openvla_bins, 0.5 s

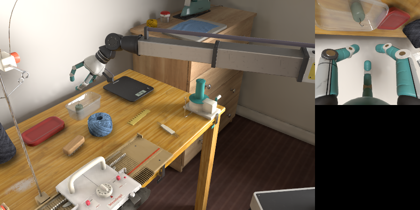R -339 -92 1208, -70 65 29, -47 -11 -88, 41, tips 0 -29 146, 25 14 146, -24 14 147. Camera 1504, 0 -83 -56

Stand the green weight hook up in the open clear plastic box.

128 121 124 128 128 128 74 128 128 128 128 128 128 128 128 128
